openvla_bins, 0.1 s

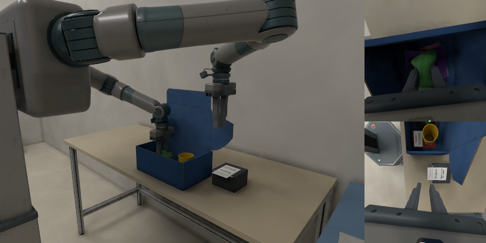R 148 14 959, 0 97 23, 78 -14 61, 26. L -102 199 1260, 0 97 22, 69 -16 71, 28. Base. Camera 528, 0 -97 -23

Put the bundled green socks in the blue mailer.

128 128 128 128 128 128 51 128 129 128 128 128 128 55 128 128 128
